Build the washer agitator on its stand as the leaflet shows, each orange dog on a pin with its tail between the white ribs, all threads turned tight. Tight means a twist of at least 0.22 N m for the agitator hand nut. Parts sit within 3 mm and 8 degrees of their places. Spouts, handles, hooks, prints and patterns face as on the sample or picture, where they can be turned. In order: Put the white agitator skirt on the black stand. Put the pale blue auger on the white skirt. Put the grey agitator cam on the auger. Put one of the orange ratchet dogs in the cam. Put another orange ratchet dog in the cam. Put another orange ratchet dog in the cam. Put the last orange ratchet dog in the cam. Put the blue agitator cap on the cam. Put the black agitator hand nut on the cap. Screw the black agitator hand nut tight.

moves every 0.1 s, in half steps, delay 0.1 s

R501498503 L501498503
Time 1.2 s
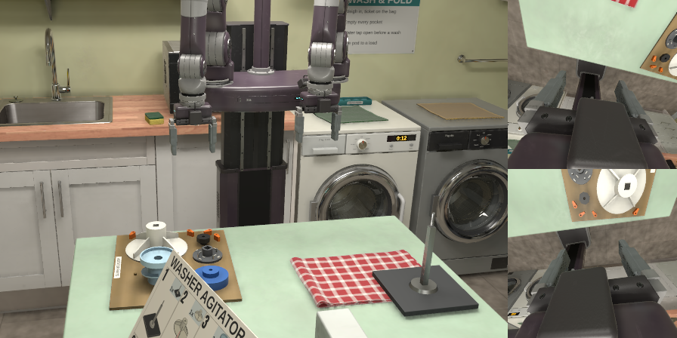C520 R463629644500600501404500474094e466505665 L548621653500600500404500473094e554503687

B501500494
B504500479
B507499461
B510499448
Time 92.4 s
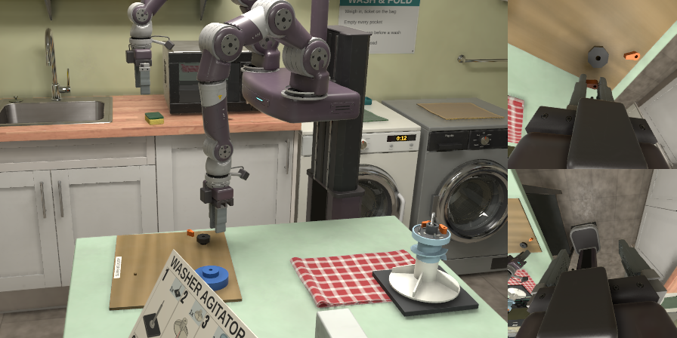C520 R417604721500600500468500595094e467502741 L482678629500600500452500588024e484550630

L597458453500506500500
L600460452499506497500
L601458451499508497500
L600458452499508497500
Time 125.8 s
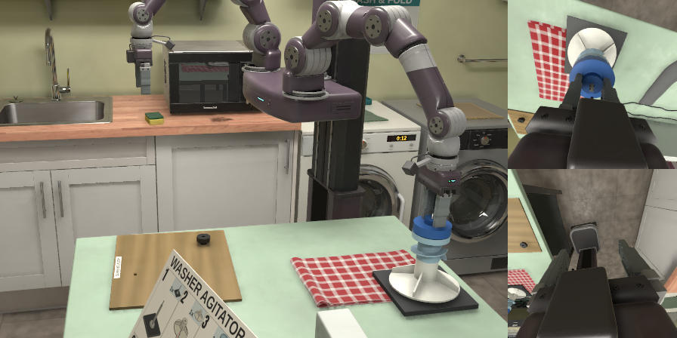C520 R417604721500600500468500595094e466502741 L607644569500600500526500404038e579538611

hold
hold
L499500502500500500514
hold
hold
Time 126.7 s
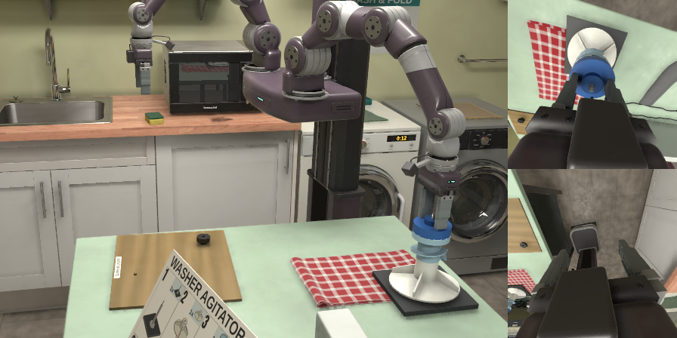C520 R417604721500600500468500595094e466502741 L607644569500600500526500404052e579538610

L501474503
L497450505500502500500
L487434509500504500495
L454450520500506500500
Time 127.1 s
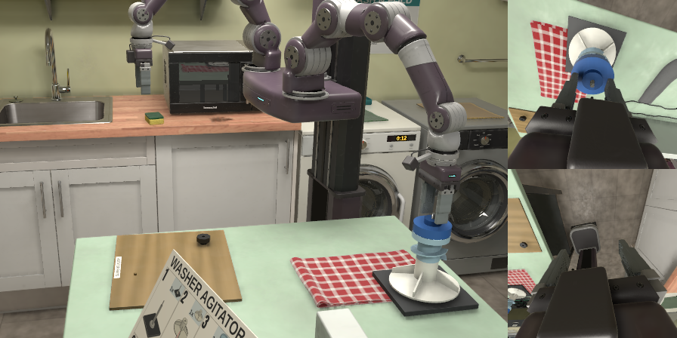C520 R418604721500600500468500595094e466502741 L607637569500600500525500403052e577531613

L419476534500508500500
L399498542500508500500
L396508543502508501500
L398516544502508501500
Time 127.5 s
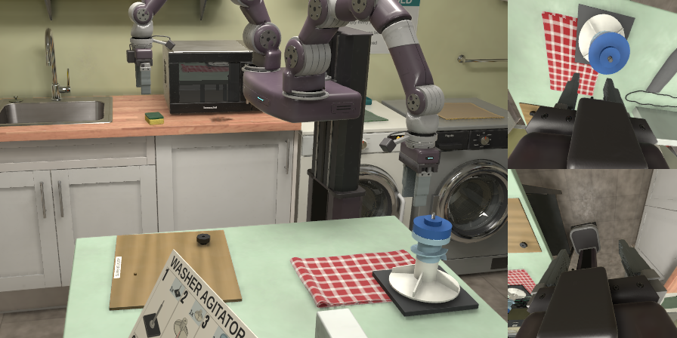C520 R417604721500600500468500595094e467502741 L590633576501600499520499402047e567522616

Re498500499 L398522544502508501500e449490510
L401528543499508502500
L401530543499510502500
L401530543502510501500
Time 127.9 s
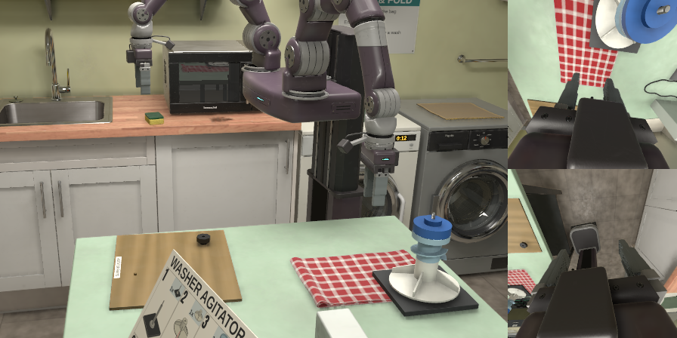C520 R417604721500600501468499595094e466502741 L572637583501600500515500401047e559520618

L399532542502508501500
L398532544501508503500
L398532544499508502500
L401532543499508502500
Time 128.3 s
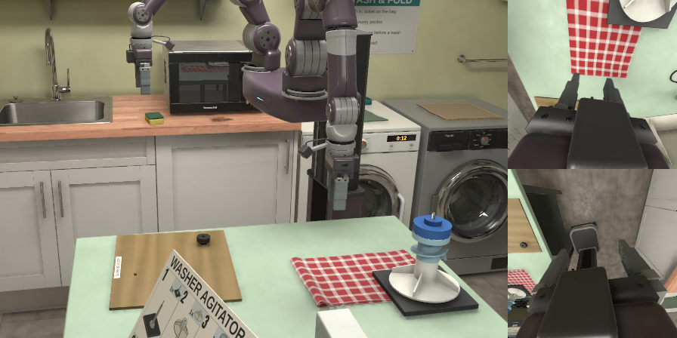C520 R417604721500600500468499595094e466502741 L552644592501600500509500400047e548521617

L401530543501508503500
L400530545501510503500
L401532543499510502500
Re500498500 L400532540499508502500e420530520
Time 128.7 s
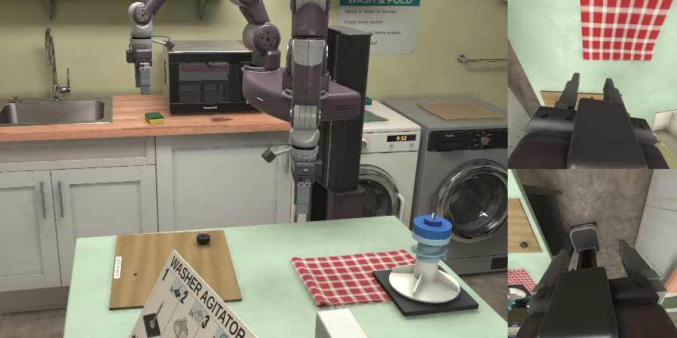C520 R417604721500600500468500595094e466502741 L529651602500600500502500400047e529526616

Re498498499 L399530542500508500500e421534537
Re499498497 L398528544500508500500e422532543
L400528545499508502500
L400532545501508503500
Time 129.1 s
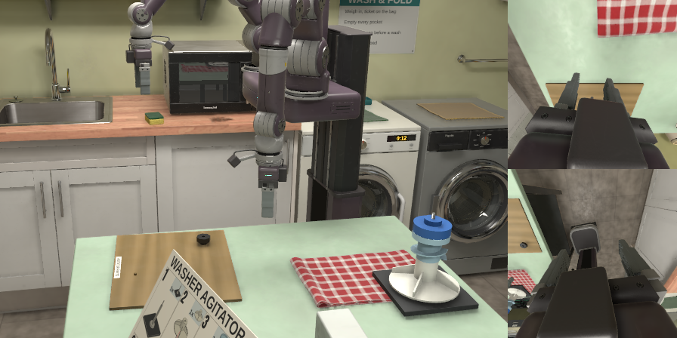C520 R417604721500600501468499595094e466502741 L511657608501600500497500400047e517531621

L400532545501508503500
L401532543501510503500
L399530542501510503500
L405530541501508503500
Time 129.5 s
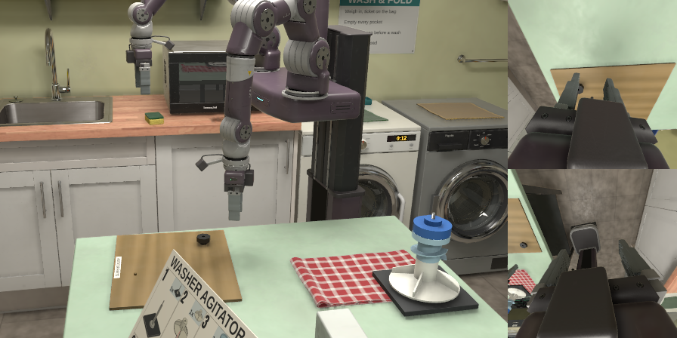C520 R417604721500600500468500595094e466501741 L488664618501600500490500400047e497539629

L417530537499506502500
L439536528499504502500
L462540518501504503500
L482532510
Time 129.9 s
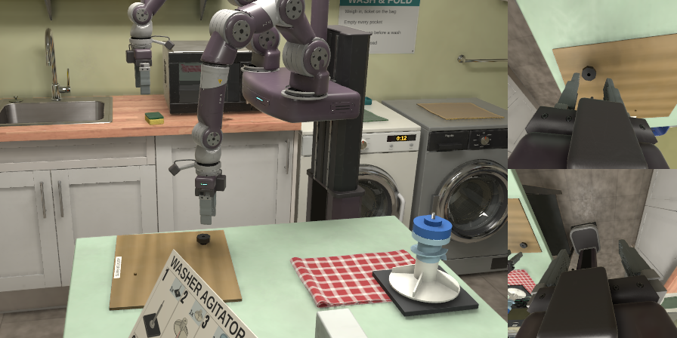C520 R417604721500600500468500595094e466501741 L474671624501600500486500401047e488545634

L493522503
L500510500
hold
hold
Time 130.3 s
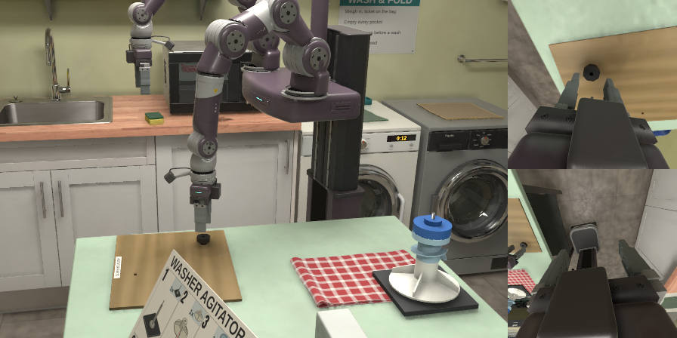C520 R417604721500600500468500595094e466501741 L472676625500600500485500401047e486550634

hold
hold
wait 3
L503506502
L503514502
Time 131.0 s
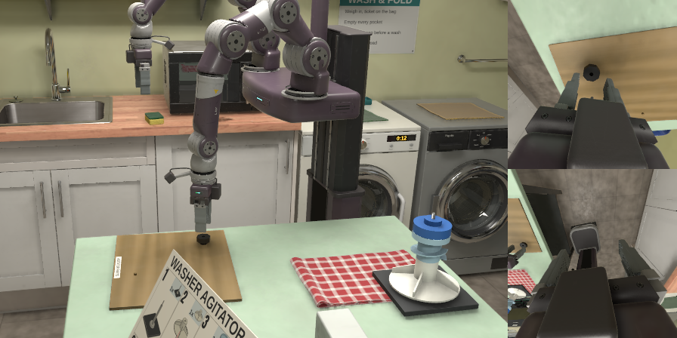C520 R417604721500600500468500595094e466501741 L472676625500600500485500401047e486550634

L501526503
L499532502
L501534503
L502530501
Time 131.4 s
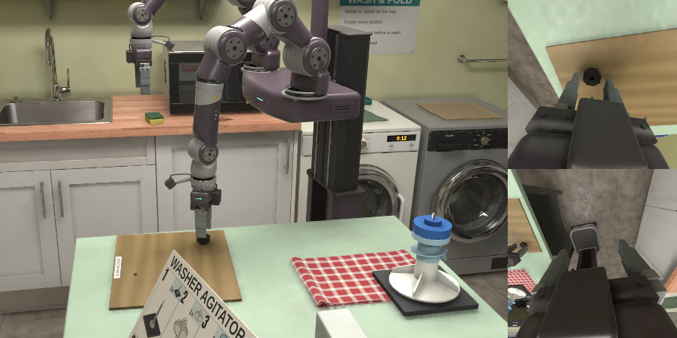C520 R417604721500600500468500595094e466501741 L472682625500600500485500401047e485557634

L502522501
L503514502
hold
hold
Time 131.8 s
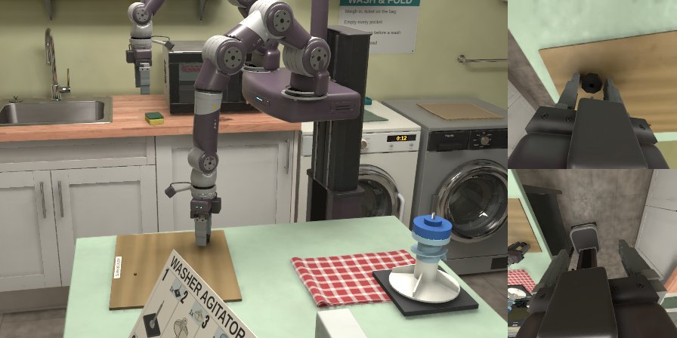C520 R417604721500600500468500595094e466501741 L472687625500600500485500401047e485561633

hold
L502498501500500500460
L502498501500500500460
L502498501500500500460
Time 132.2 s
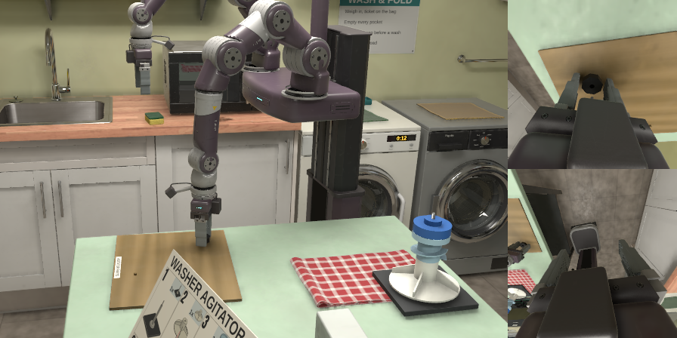C520 R417604721500600500468500595094e466501741 L472687625500600500485500401037e485561633

L502498501500500500490
L502498501500500500490
L502498501500500500490
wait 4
L502488501
L502474501500498500500
L504454500500490500500
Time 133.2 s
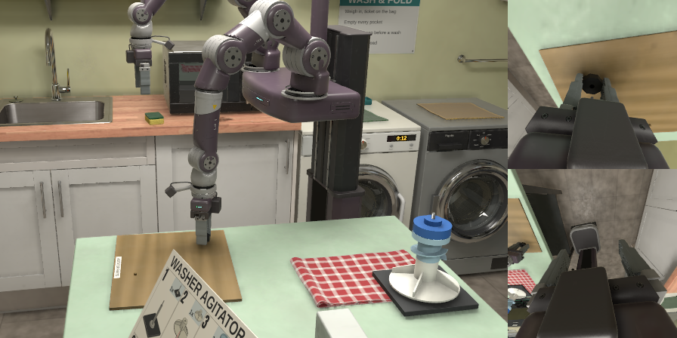C520 R417604721500600500468500595094e466501741 L472685625500600500485500401037e485560633

L515440495500480500500
L546442484500470500500
L577454473500464500500e556456476
L595462466500460500500e572464473
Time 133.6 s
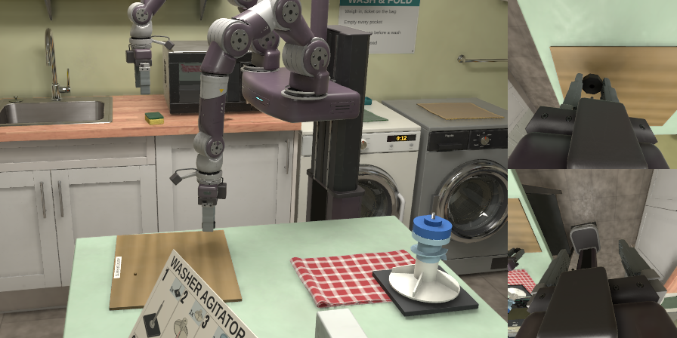C520 R417604721500600500468500595094e466501741 L480673622499600500505500400037e492547631

Re500502500 L598464466501460498500e573466471
L598466466501460498500e575468472
L598466466499460497500e580468480
L599464464498460499500e578466482
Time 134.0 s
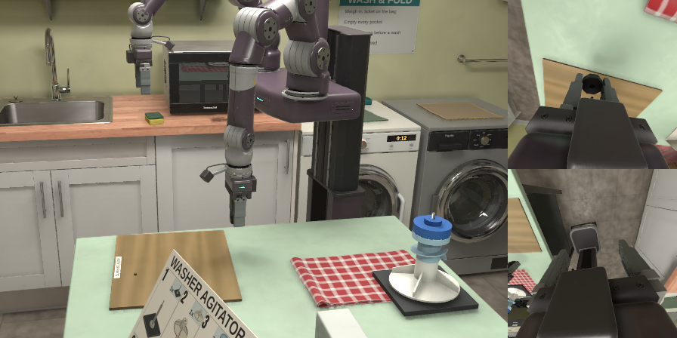C520 R417604721500600500468500595094e466502741 L497667616499600500529501404037e504542627

Re500502500 L601464465501460498500
L599464464501460498500
L598466466499460497500
L599462464499460497500
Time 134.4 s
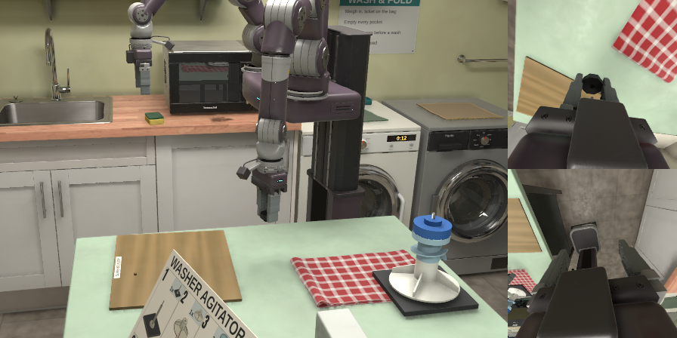C520 R417604721500600500468500595094e466502741 L516660608499600500555501416037e521535623

L598464466501460498500
L599462464500458500500
L600464467499458497500
L601462465499460497500
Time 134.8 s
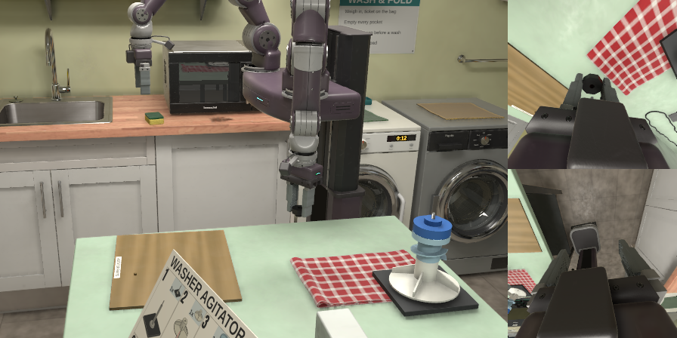C520 R417604721500600500468500595094e466502741 L536653601499600500577501436037e536529622

L600464467499460497500
L598464466499460497500
L597464467501460498500
L598462466501460498500
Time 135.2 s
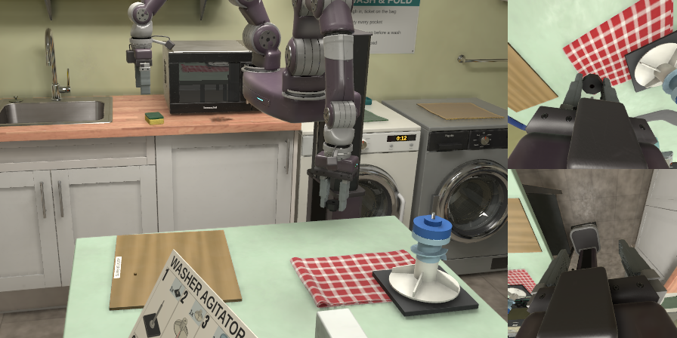C520 R417604721500600500468500595094e466502741 L555645593499600500592501460037e548525622

L598462466501460498500
L598464466499460497500
L598466466498460499500
L598468466498460499500
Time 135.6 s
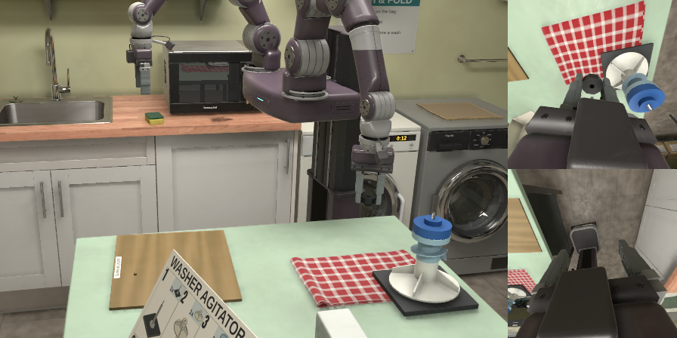C520 R417604721500600500468500595094e466502741 L577638585499600500600501491037e561524622

L598474466501460498500
L593482467501462498500
L586488470499466497500
L573492476498470499500
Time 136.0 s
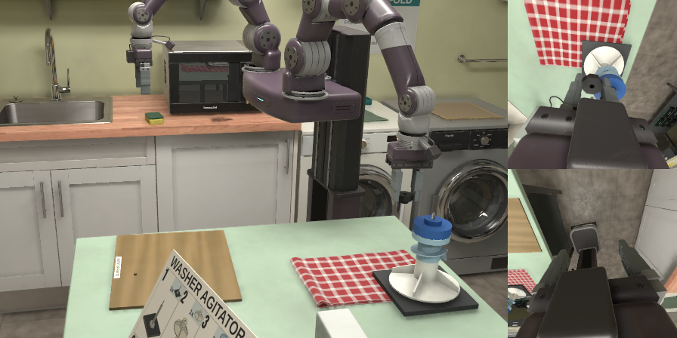C520 R417604721500600500468500595094e466502741 L596634578499600500598500517037e570527620

L558496480498476499500
L539498487498484499500
L524498492499492497500
L511498498500496500500
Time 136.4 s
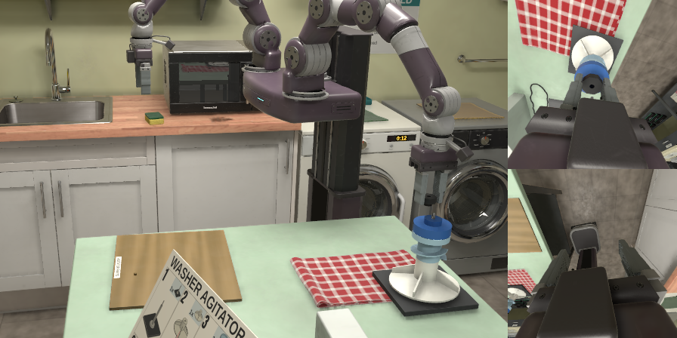C520 R418604721500600500468500595094e466502741 L605634574500600500596500529037e575531618

L502498501500498500500
hold
L499498502
hold
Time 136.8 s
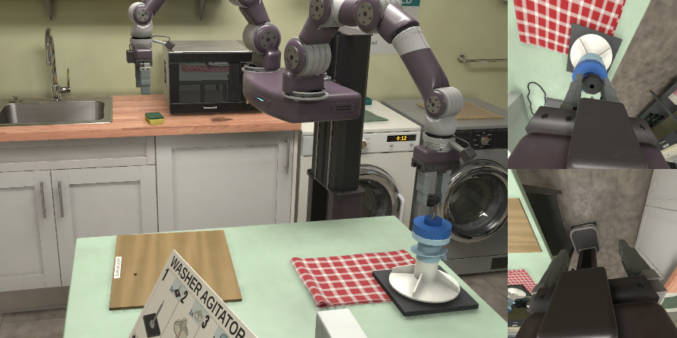C520 R417604721500600500468500595094e466502741 L606634574500600500595500530037e575531618

hold
hold
hold
L498498503
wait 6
L503498492
L505500484
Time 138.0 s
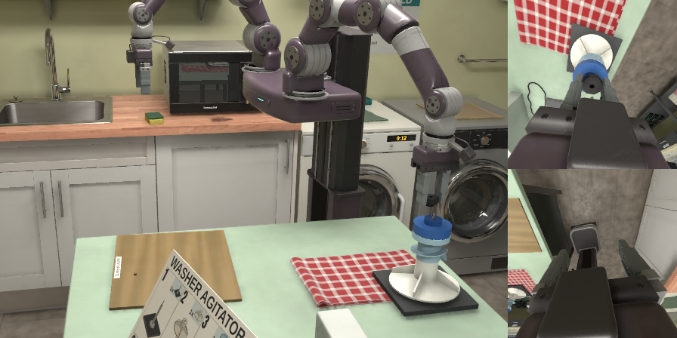C520 R417604721500600500468500595094e466502741 L605634574500600500595500530037e575532617

L507504478
L506506480
L504508486
L502508494
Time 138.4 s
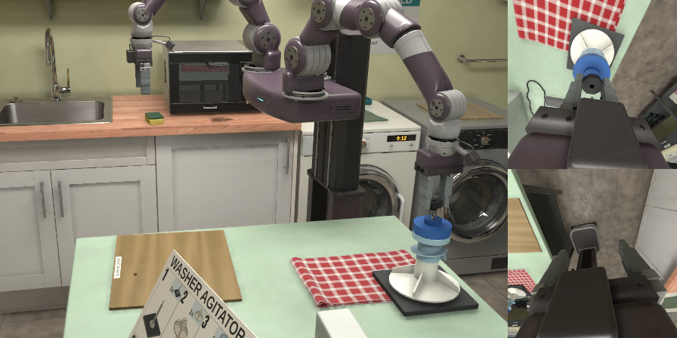C520 R417604721500600500468500595094e466502741 L607635569500600500595500530037e576535615

L500510500
L501510503
L501510503
L502508501
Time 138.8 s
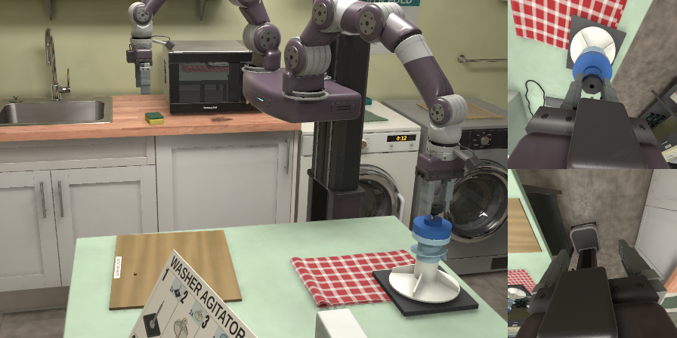C520 R417604721500600500468500595094e466502741 L607637569500600500595500530037e576536614

hold
L502500501
L502498501
hold
